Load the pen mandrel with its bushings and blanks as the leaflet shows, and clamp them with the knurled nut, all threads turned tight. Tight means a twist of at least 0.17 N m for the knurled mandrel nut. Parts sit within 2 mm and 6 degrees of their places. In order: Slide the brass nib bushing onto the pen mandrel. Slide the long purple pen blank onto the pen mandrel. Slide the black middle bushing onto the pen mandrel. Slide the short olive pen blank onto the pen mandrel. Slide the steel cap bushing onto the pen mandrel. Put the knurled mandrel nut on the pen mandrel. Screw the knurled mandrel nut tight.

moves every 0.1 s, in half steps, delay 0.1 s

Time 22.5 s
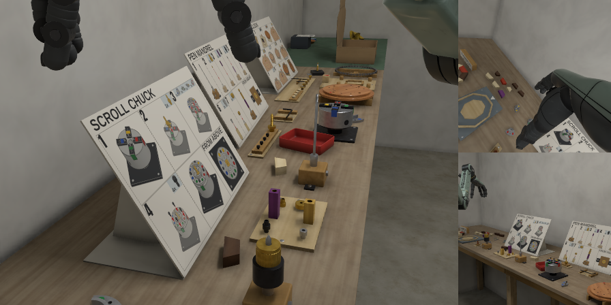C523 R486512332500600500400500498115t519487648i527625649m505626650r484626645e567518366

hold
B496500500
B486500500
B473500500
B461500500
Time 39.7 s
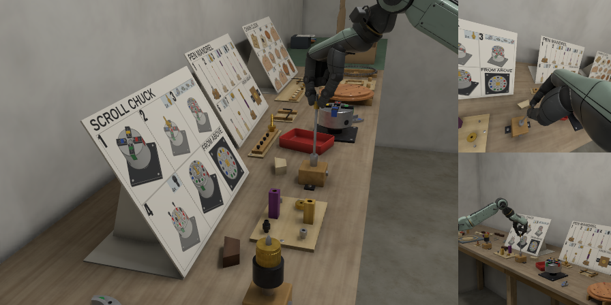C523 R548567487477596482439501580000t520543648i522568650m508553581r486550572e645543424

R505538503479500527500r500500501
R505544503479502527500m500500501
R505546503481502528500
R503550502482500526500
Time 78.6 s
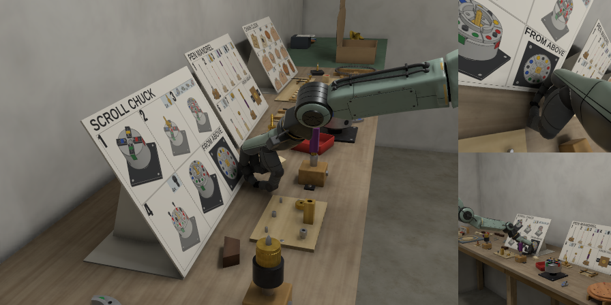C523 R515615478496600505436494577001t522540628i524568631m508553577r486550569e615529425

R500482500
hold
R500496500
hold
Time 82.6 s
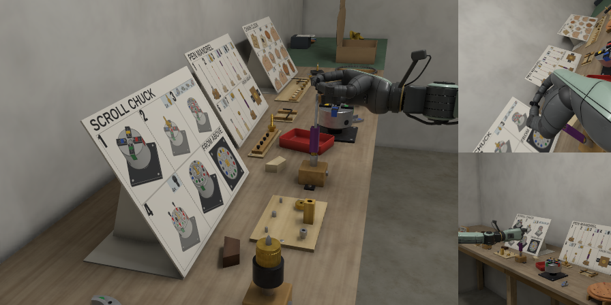C523 R545560487402500480480500598002t522540628i525568630m508554575r486551568e666548408

hold
hold
R500500500498500499500
R498502499493500500500
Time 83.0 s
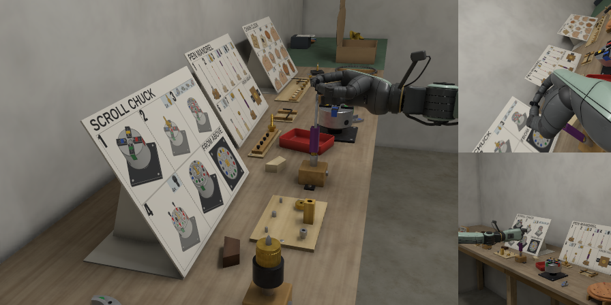C523 R545560487402501480480500598002t522540628i525568630m508554575r486551568e666548407

R499504497489500498500
R501506498492500498500
R500508500
R500508500
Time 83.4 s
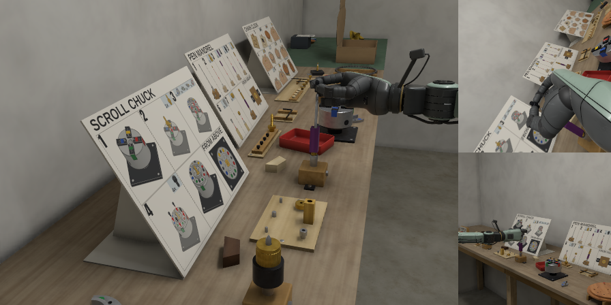C523 R545561486402500480480506598002t522540628i525568630m508554575r486551568e666548407

R500508500
R500508500
R500508500
R500508500
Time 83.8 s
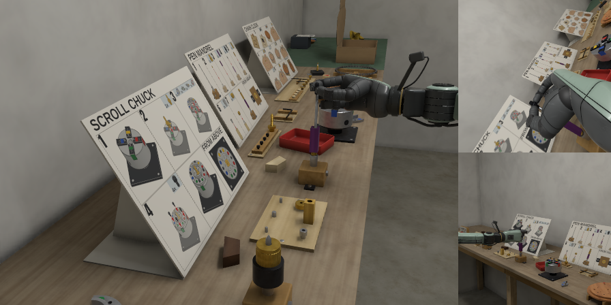C523 R545562486402500480480506598002t523540628i525568630m508554575r486551568e666548407

hold
hold
hold
R500510500500500496500
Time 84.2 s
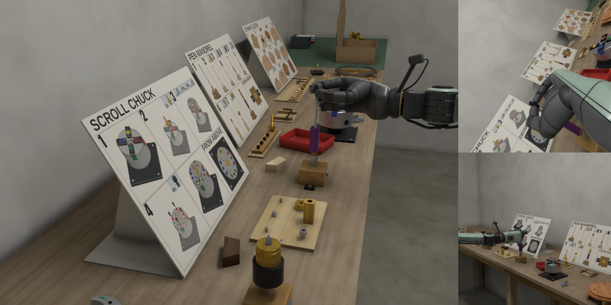C523 R545563486402500480480506598002t523540628i525568630m508554575r486551568e666548408

R500524500501500491500
R500530500502500485500
R500530500505498480500
R500528500505498477500
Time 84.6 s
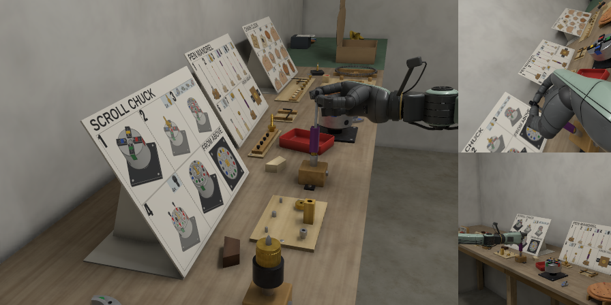C523 R545568486402507480481506598002t523540628i525568630m508554575r486551568e666548407

R500526500506498475500
R500524500506498475500
R500526500504498474500
R500528500505498473500
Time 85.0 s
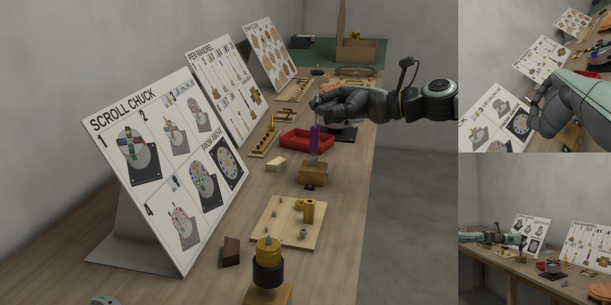C523 R546574486405525479480506598002t523540628i525568630m508554575r486551568e666548408

R500526500505500477500
R500524500504500486500
R499520502502500492500
R499518502501500494500
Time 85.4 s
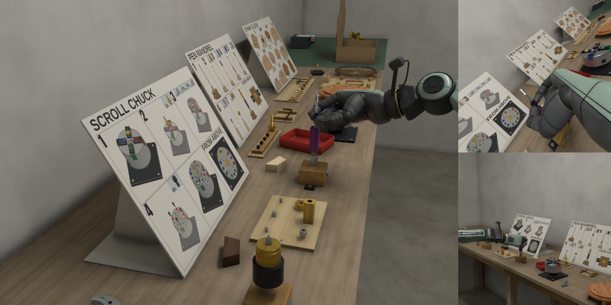C523 R546581486411540480480506598002t522540628i525568630m508554575r486551568e665548408

R500512500
R500504500
hold
Rt501503500i500497499r500501500
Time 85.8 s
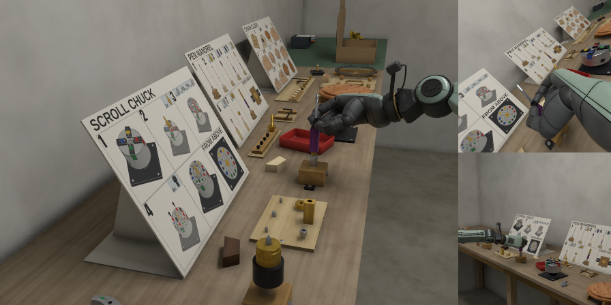C523 R546583487412542480480506598002t523540628i525568630m508554575r486551568e664548409

Rm500500501
Rt500501500i500499500
Rt500500499i501500500m500500499r500499500
Ri500501500m500500499
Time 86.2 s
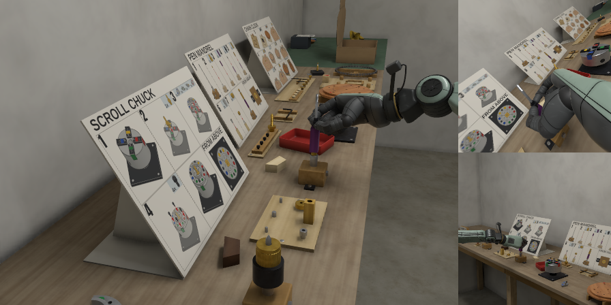C523 R546583487412542480480506598002t523539629i524568630m508554576r486552568e664548409

Rt500499499i500501500
Ri500502500
Rt500498500i500503500
Rt500495501i499505500
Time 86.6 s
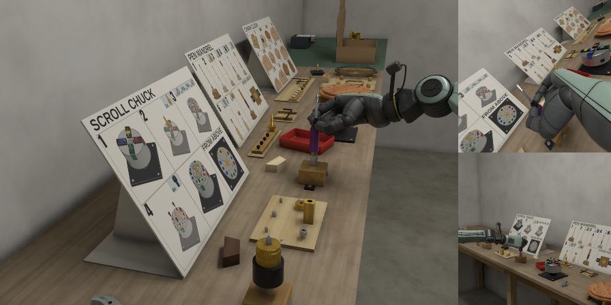C523 R546583487412542480480506598004t523538628i525569630m508554575r486551568e664548409

Rt500496500i499505500
Rt500499500i499505500
Rt500502500
Ri499502501
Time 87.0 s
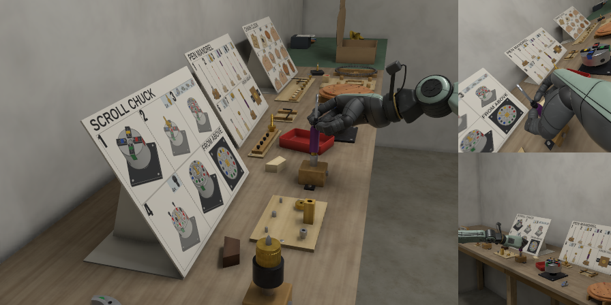C523 R546583487412542480480506598011t523534628i524574630m508554575r486551568e664548409

Ri500501501m500499504r500499503
Rm500499507r500498506
hold
Rr500500503
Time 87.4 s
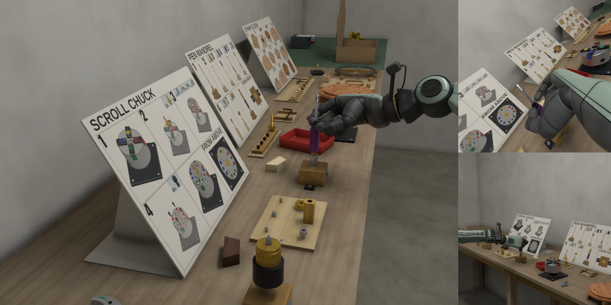C523 R546583487412542480480506598009t523536628i524576630m508553579r486549570e664548409

R504496500t500497500i499503500m500500504r500500503
R518488502i499504500m500499505r500500504
R534482502t500497500i499503500m500500506r500499505
R555486503r500500504
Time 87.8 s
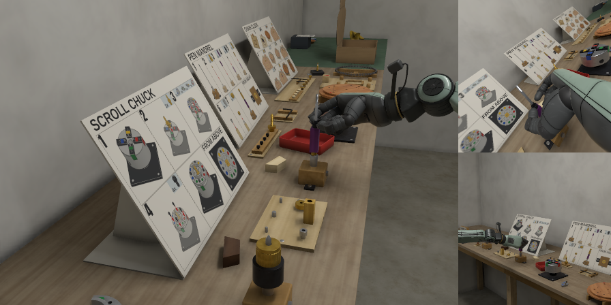C523 R548582487412542480480506598012t523534628i523579631m508553585r487549575e665548408

R562494503m500500503
R551498501
R535500500
R517502499
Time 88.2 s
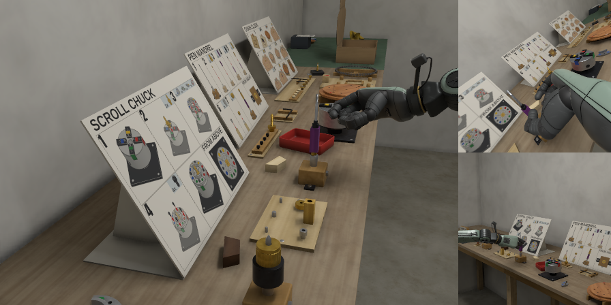C523 R559580487412542480481506598014t522533628i523580631m508552589r486549579e671549402

hold
hold
hold
Rt500498504i499503505
Rt500488514i497515515
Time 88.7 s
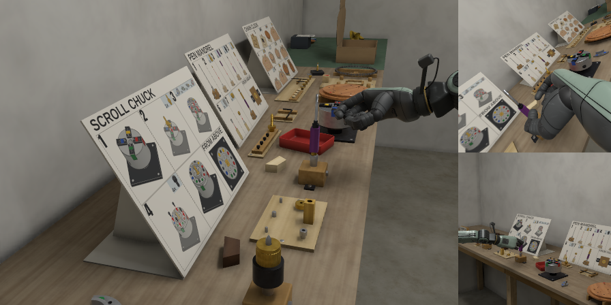C523 R562580487412542480480506598014t522533628i523580631m508552589r486549579e672549401

Rt501474520i496532519
Rt499462515i498537512
Rt498468506i500528502
Rt497480499i501513498
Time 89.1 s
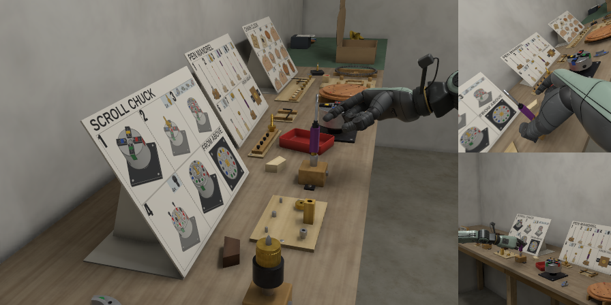C523 R562580487412542480480506598065t522501649i519617650m508552589r486549579e672549401

hold
Rt499496499
hold
hold
R492506479496498495500t500506501i500499500
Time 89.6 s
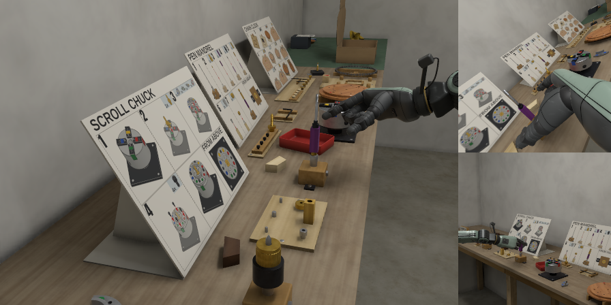C523 R562580487412542480480506598082t520487647i520625649m508552589r486549579e672549401

R482514456490496489500t500510501i500496501
R476522436485494482500t500512501i500493501
R473528422481492477500t500511500i500491501
R473532413481492474500t500511500i500489500
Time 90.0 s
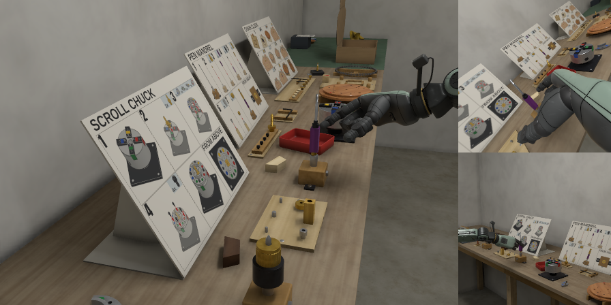C523 R558583478416548474479514597071t520496649i520621649m508552589r486549579e673549400

R474532409482494472500t499511500i500492501
R474538404483496471500t499511500i503492503
R482538414487502468500t500511500
R494538421494508468500t500511500
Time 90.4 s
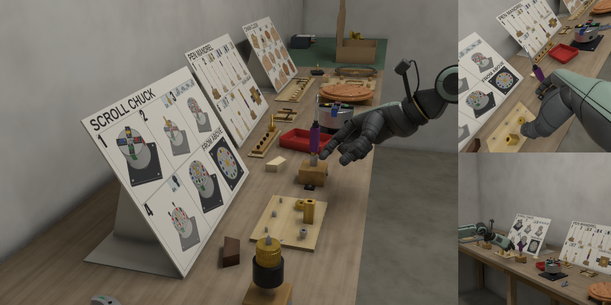C523 R554591459428560465481531593053t519509649i519612650m508552589r486549579e674549400

R505536430502512471500t500511500
R509532442507518476500t500509500
R508528453513522482500t500508500
R506520464518524490500t500507500
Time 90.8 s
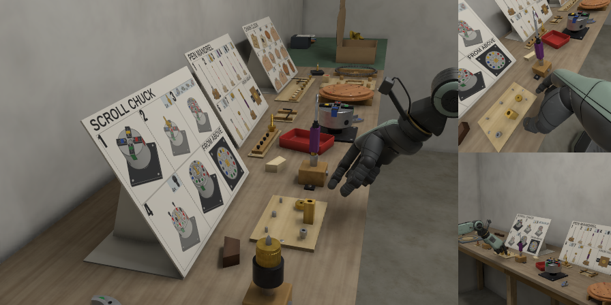C523 R554600444439574473499533594042t519522649i519616650m508552589r486549579e675549401

R502512473523522497500t500496500i500499500
R500502477523520505500t500500499i500493501m500500499r500500499
R497494477523520512500t500497500i500499500m499500500r500500501
R496488476523518516500t500503500i500497500
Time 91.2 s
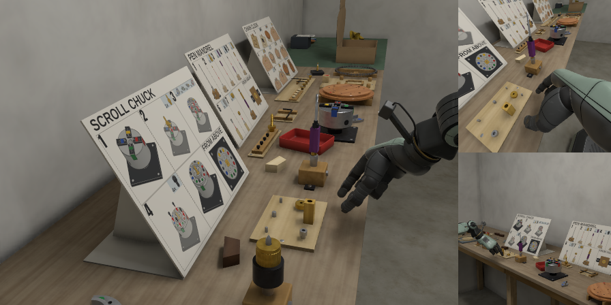C523 R555603438438578496516518597040t519524649i519614650m508552589r486549579e675549402

R492484479522514521500t500506500i500496499m500500501r500500501
R485488482520512521500t500501500i500492499
R478496486518510520500t500501500i500490500
R472508497511506513500t500500501i500490500
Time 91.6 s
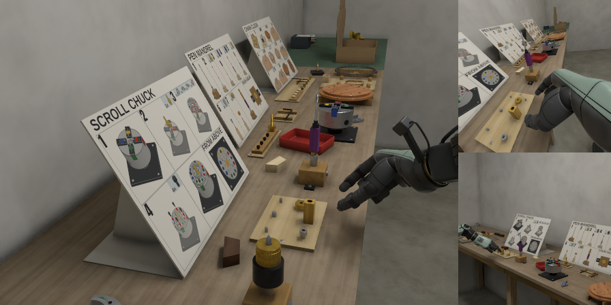C523 R553599434428568517527504596032t519528648i519607650m508552590r486549580e673549403

R469518505504504505500t500501500i500489500
R481514505502502501500i500489500
Rt500503500i500489500
Rt500502500i500489500
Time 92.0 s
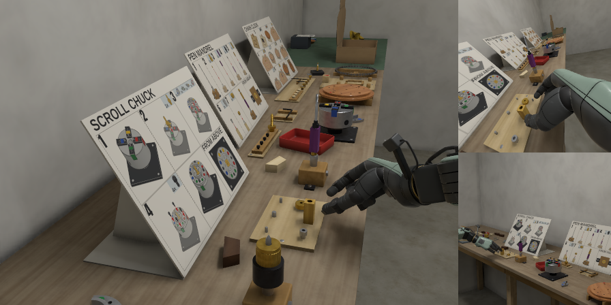C523 R547602434425562524530500595025t519528649i519594650m508552590r486549580e666549402

Rt500501500i500498500
Rt501509498i501492499m500500497r500500497
Rt500501500i500498500m500501500r500500499
Rt500499500i500496500
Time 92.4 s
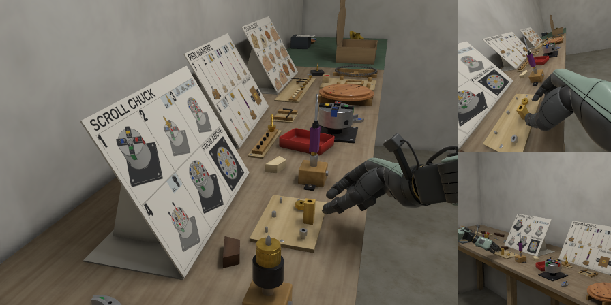C523 R547601434425562524530500595018t519531648i520586650m508552589r486549579e666549402

R498500499t500502500i500496500m500500501
R489508503t500498500i499500500r500500501
R477518507t500498500i500499500
R471524508
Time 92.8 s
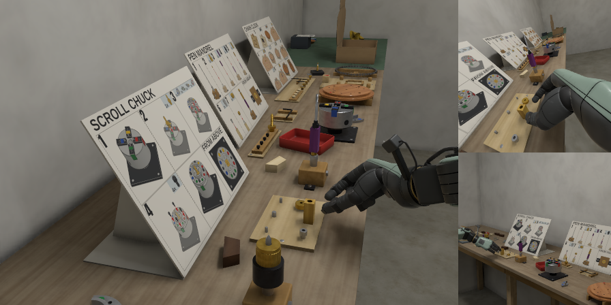C523 R546602434425562524530500595013t520534648i520581650m508552589r486549579e665549402

R469524509
R474520508
R482514506
R491508504
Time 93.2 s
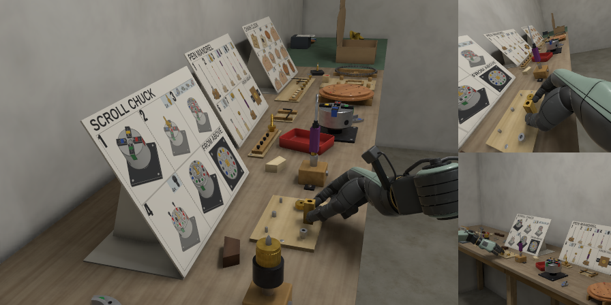C523 R540607436425562524530500595017t519530648i520581650m508552589r486549580e657548401

hold
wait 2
Rt500502500i500498500
Rt500504500i500496500
hold
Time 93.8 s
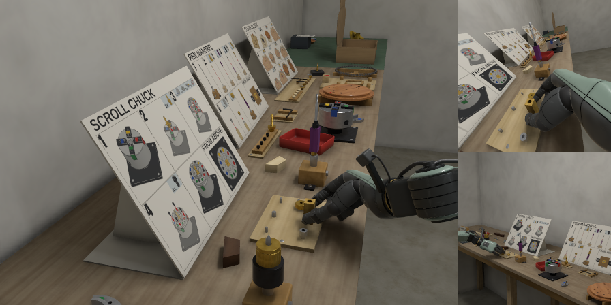C523 R539608437425562524530500595017t519531648i520581650m508552589r486549580e655548401

Rt500504500i500496500
Rt500503500i501496500
Rt500503500i501496500
Rt500503500i501496500
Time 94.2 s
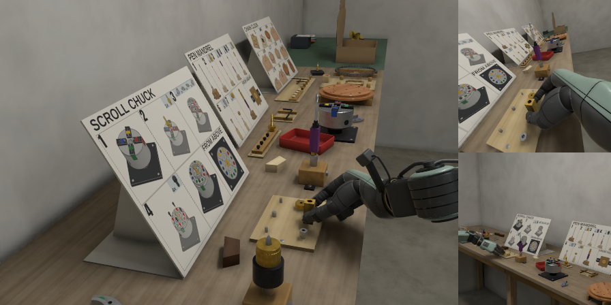C523 R539608437425562524530500595010t520535648i521576650m508552589r486549580e655548401

Rt500503500i500496500
Rt500503500i500496500
Rt500501499i500498499
Rt500508498i501492497m500500498r500500498
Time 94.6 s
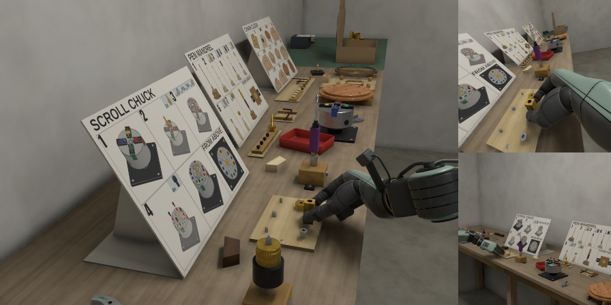C523 R539608437425562524530500595006t520538649i521573650m508552589r486549580e655548401

Rt501515496i502486495m500500496r500500496
Rt502517495i503484495
Rm500500496r500500496
Rt502516495i503484495m500500496r500500497
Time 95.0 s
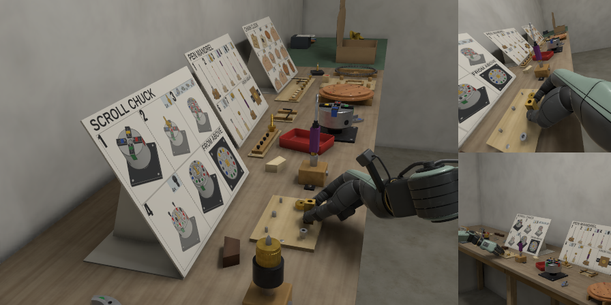C523 R539608437425562524530500595004t519539648i521572650m508552586r486549576e655548401

Rm500500496r500500497
Rm500500496r500501497
R500492500
R499468502m500500496r500501497
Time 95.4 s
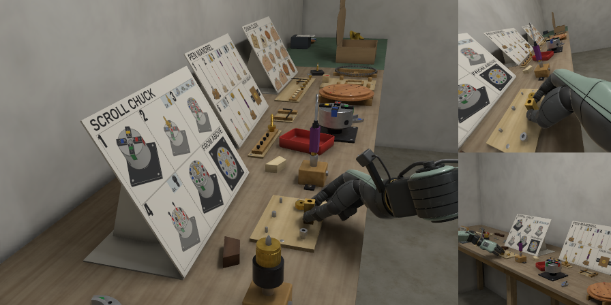C523 R539608437425562524530500595003t519539648i522571650m508553581r486549572e655548401

R502442508
R505422522m500501497r500501497
R508412533
R508406540
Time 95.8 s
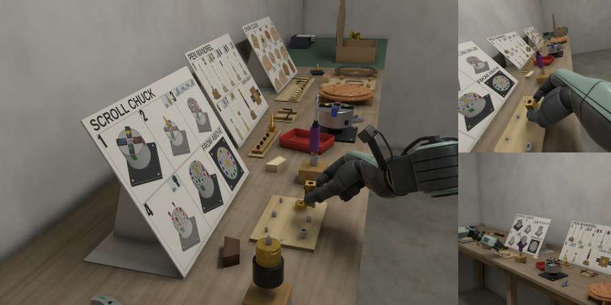C523 R539597439425562523530500595004t519539648i522571650m508553577r486550569e659548402

R509406547499502502500m500501499r500501499
R509410557
R511416566
R514424572
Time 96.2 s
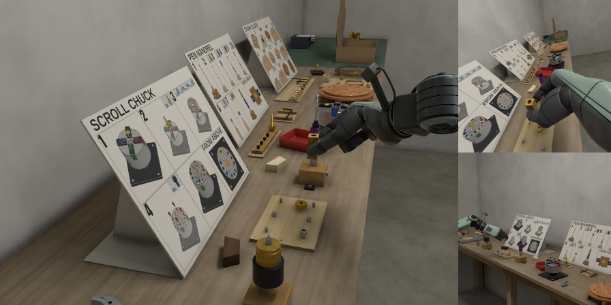C523 R541576450425562523530501595004t519539648i522571650m508554576r486551568e663548403

R516430578
R517436583500502500500
R518446589
R518464589501504503500
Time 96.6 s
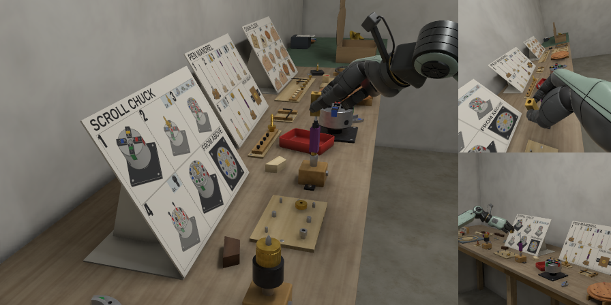C523 R545560467425562523530502595004t519539648i522571650m508554576r486552567e662548405

R516480580
R514494562t504516495
R509502538
R504504516
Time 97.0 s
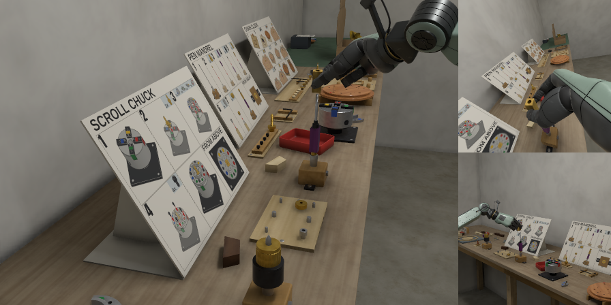C523 R548555484425562524531502595004t519539648i522571650m508554576r486552567e659548407

hold
hold
hold
R500502500499500497500
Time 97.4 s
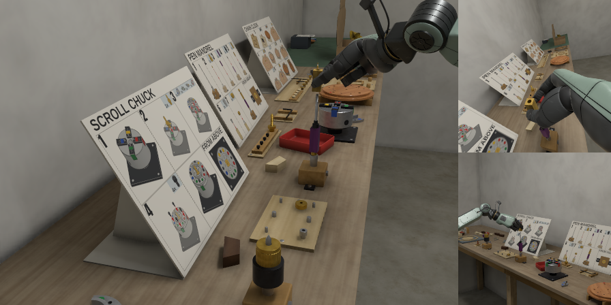C523 R549555486425561524532502595004t520539648i522572650m508554576r486552567e659548408

R501506498498500496500
R499510497
R498510499498500499500
R500510500
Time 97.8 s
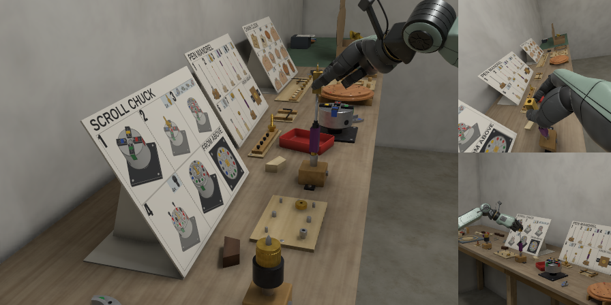C523 R549557486426563524532502595004t520539648i522572650m508554576r486552567e659548408

R502512501
hold
R500502500
hold
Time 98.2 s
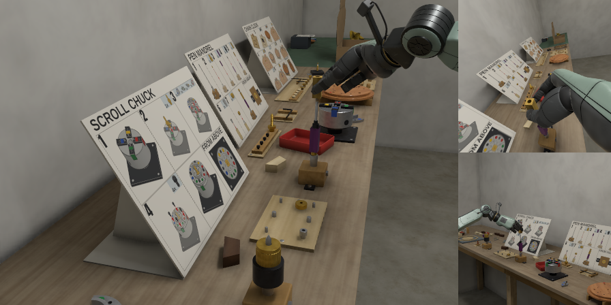C523 R549559486426563523532503595004t520539648i522572650m508554576r486552567e659548408

hold
R500516500
R500536500
R502546501
R502548501
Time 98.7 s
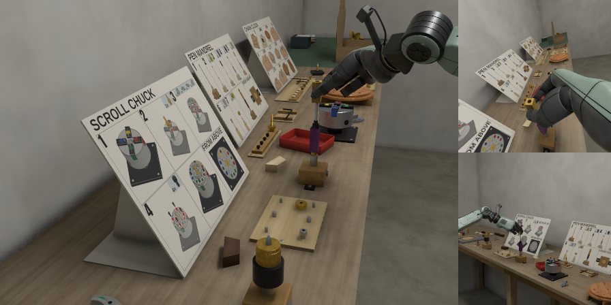C523 R549563486426563523532503595004t520539648i522572650m508554576r486552567e660548407

R501540503
R502528504
R501516503
R502510501
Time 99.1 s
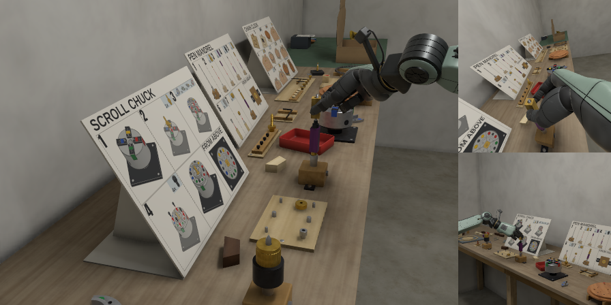C523 R549571487426563523532503595004t520539648i522571650m508554576r486552567e661548407

R499504497
R499504495
R498504492
R496502491
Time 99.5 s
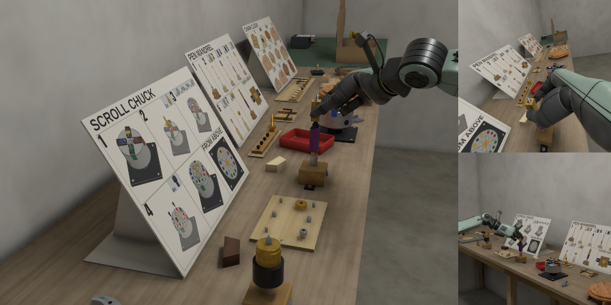C523 R549573486426563523532503595004t520539648i522571650m508554576r486552567e662548407

R498502496
R500504500
R501504503
R501504503
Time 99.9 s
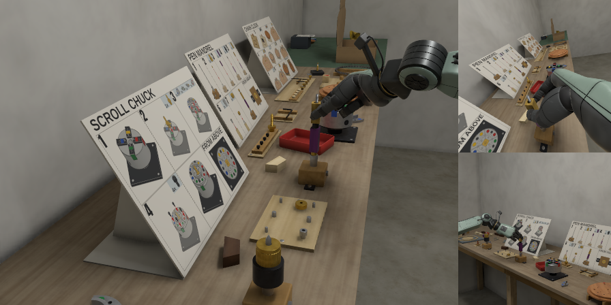C523 R549573486426563523532503595004t520540648i522572650m508554576r486552567e662548407

hold
hold
hold
R500502500t502508498i501492497
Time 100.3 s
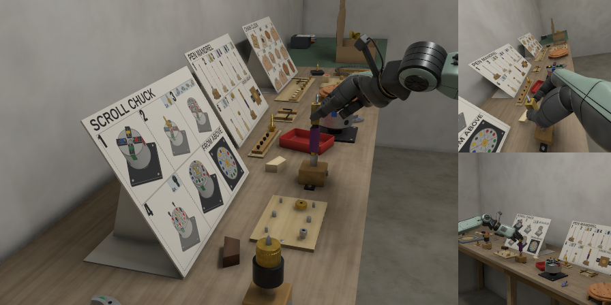C523 R549574486426563523532503595004t520540648i522572650m508554576r486552567e662548407

R500504500t499500500i500499500
Rt500499500i500501500
hold
Rt500499500i500501500
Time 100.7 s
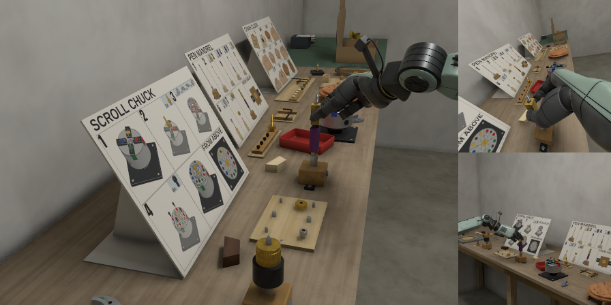C523 R549574486426563523532503595006t520538648i522573650m508554576r486552567e662548407

hold
Rt500497500i500503500
R500500500
Rt500498500m500500501r500499501
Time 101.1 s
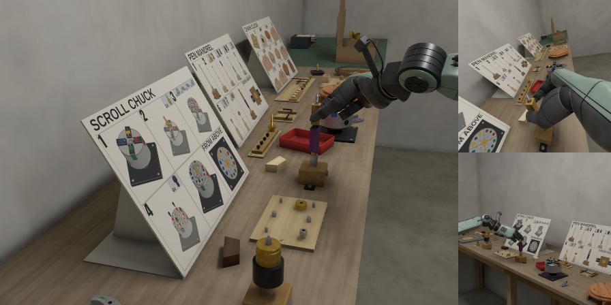C523 R549575486426563523532503595009t520536648i522575650m508554576r486552567e662548407

Ri499502500m500499506r500498506
R503500499t500499500m500498509
R520496494i499502500m500498509r500499507
R538496484i499502500m500499507r500499506
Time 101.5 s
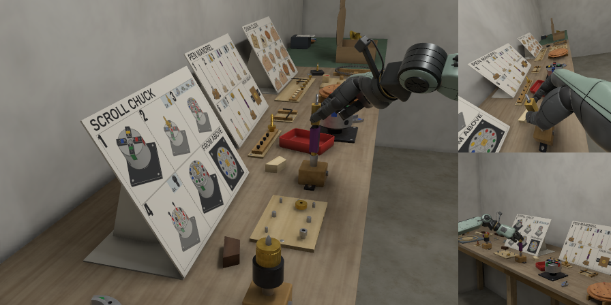C523 R550575486426563523532503595011t520535648i521578650m508553583r486550573e662548407

R537506462498498499500t500499501m500499504r500499506
R522520441497498498500m500500503
R497532428497498498500t500499500
R475540422497498498500
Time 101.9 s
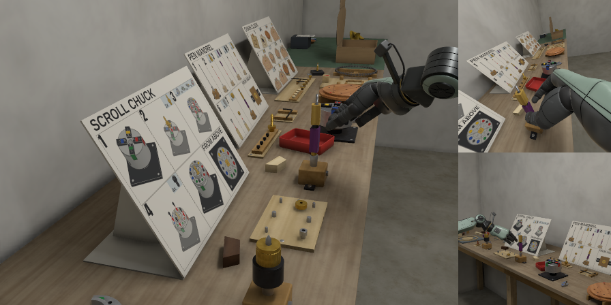C523 R556577476427564522531504595013t520533649i521580650m508552588r487548579e670549403

R470546418495496497500m499501501
R472544415
R481540413499496497500
R484536411
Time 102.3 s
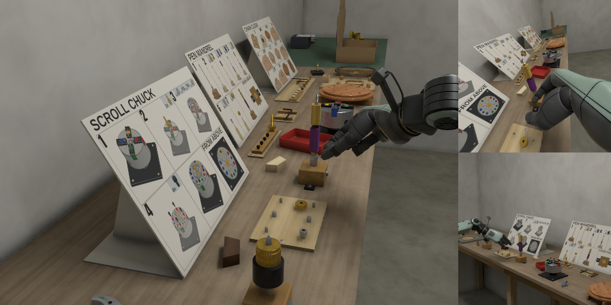C523 R550587457427566519530505595014t520533648i521580650m508552589r487548580e670549403

R487536410500496500500
R491534408502494501500
R495530408503494502500
R498528407505494503500
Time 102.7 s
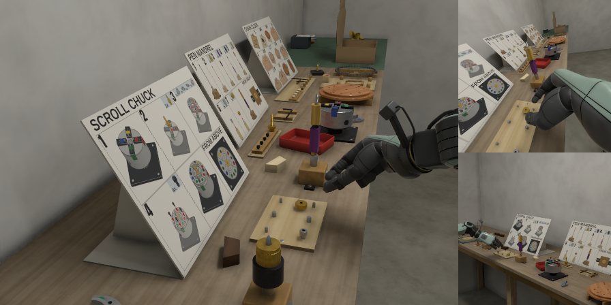C523 R548594437427565519527503596014t520533648i521580650m508553589r487548580e669549403

R493530416504494505500
R485532432504494505500
R477532465
R473526491499498502500
